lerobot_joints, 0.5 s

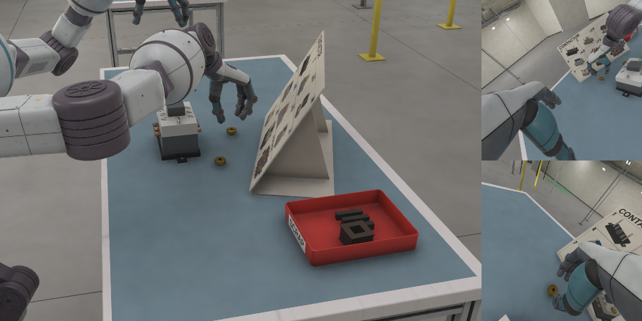R joints 131 -2 -91 83 68 -63 50, 723 370 62, 0 1 -100, 75 66 1, 39, tips 21 29 153, 33 88 155, 9 88 155. L joints 24 71 64 115 84 -107 8, 465 627 241, 0 0 -100, -100 0 0, 119, tips 21 14 152, 30 -130 154, 6 -130 154. Torso joints 288. Base. Camera 949 -972 676, -13 86 -49, 99 15 0
{"right_j1.pos": 131.3, "right_j2.pos": -1.8, "right_j3.pos": -90.6, "right_j4.pos": 82.6, "right_j5.pos": 68.3, "right_j6.pos": -63.4, "right_j7.pos": 49.7, "right_grip.pos": 33, "right_thumb_x.pos": 21.4, "right_thumb_y.pos": 28.6, "right_thumb_z.pos": 152.9, "right_index_x.pos": 33.4, "right_index_y.pos": 88.0, "right_index_z.pos": 154.8, "right_middle_x.pos": 8.8, "right_middle_y.pos": 88.0, "right_middle_z.pos": 154.6, "left_j1.pos": 24.2, "left_j2.pos": 70.6, "left_j3.pos": 63.5, "left_j4.pos": 115.4, "left_j5.pos": 83.9, "left_j6.pos": -107.2, "left_j7.pos": 8.2, "left_grip.pos": 100, "left_thumb_x.pos": 21.4, "left_thumb_y.pos": 13.5, "left_thumb_z.pos": 151.9, "left_index_x.pos": 29.9, "left_index_y.pos": -129.6, "left_index_z.pos": 153.6, "left_middle_x.pos": 5.8, "left_middle_y.pos": -130.1, "left_middle_z.pos": 154.5, "t1.pos": 288.0, "forward.pos": 0.0, "left.pos": 0.0, "turn_left.pos": 0.0}

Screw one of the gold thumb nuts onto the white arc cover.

{"right_j1.pos": 128.7, "right_j2.pos": -2.2, "right_j3.pos": -92.8, "right_j4.pos": 82.6, "right_j5.pos": 65.4, "right_j6.pos": -61.4, "right_j7.pos": 51.2, "right_grip.pos": 33, "right_thumb_x.pos": 21.6, "right_thumb_y.pos": 28.2, "right_thumb_z.pos": 152.9, "right_index_x.pos": 33.4, "right_index_y.pos": 88.2, "right_index_z.pos": 154.9, "right_middle_x.pos": 8.8, "right_middle_y.pos": 88.1, "right_middle_z.pos": 154.7, "left_j1.pos": 24.2, "left_j2.pos": 70.6, "left_j3.pos": 63.5, "left_j4.pos": 115.4, "left_j5.pos": 83.9, "left_j6.pos": -107.2, "left_j7.pos": 8.2, "left_grip.pos": 100, "left_thumb_x.pos": 21.4, "left_thumb_y.pos": 13.5, "left_thumb_z.pos": 151.9, "left_index_x.pos": 29.9, "left_index_y.pos": -129.6, "left_index_z.pos": 153.6, "left_middle_x.pos": 5.8, "left_middle_y.pos": -130.1, "left_middle_z.pos": 154.5, "t1.pos": 288.4, "forward.pos": 0.0, "left.pos": -0.2, "turn_left.pos": 0.0}
